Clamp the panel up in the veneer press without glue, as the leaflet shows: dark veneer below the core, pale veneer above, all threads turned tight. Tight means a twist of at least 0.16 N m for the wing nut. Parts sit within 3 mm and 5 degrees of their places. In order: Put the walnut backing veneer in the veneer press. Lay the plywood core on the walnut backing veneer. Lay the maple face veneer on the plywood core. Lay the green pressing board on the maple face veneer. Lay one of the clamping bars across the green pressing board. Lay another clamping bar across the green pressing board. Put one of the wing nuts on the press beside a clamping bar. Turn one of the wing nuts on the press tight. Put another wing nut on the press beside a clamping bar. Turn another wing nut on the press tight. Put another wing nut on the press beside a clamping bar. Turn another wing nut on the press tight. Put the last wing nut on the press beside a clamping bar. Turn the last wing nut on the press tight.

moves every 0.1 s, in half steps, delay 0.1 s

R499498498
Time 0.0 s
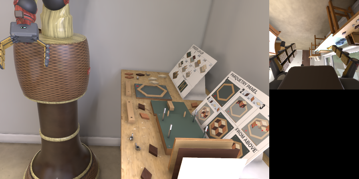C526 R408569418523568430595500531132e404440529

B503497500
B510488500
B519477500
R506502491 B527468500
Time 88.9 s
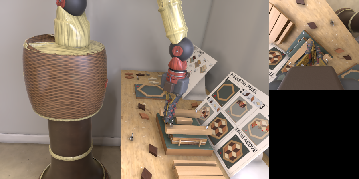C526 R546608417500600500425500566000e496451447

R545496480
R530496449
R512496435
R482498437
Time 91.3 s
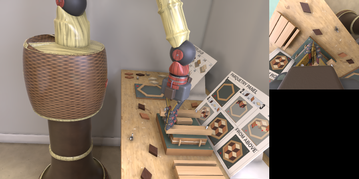C526 R543609405500600500425500566000e494452440

R525498566
R552496566
R560498556
R553498519
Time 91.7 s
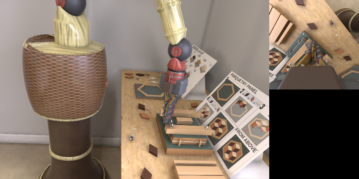C526 R546609417500600499425500566000e497451447

R544496478
R529494447
R512494435
R484496437
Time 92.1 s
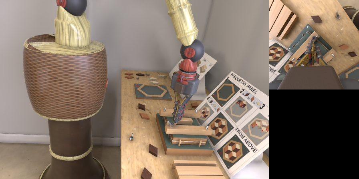C526 R555609416499600500425499566000e501455446

R461498449
R443496469
R434496491
R437498518
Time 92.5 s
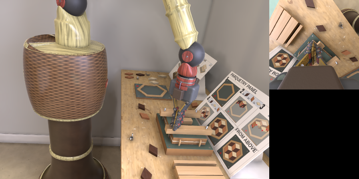C526 R550609404500600500425500566000e497455440

R452498537
R490498554
R525498566
R551496564
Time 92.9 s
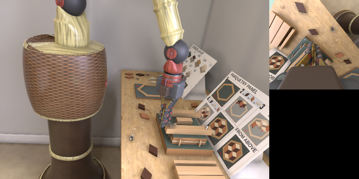C526 R540609410500600500425501566000e494451442

R560498556
R554496517
R544496478
R527496449
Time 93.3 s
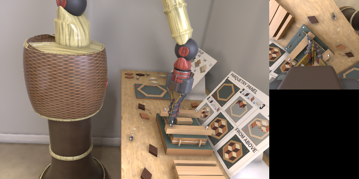C526 R552609420499600499424500566000e500453448

R510496436
R484496437
R461496449
R443496469
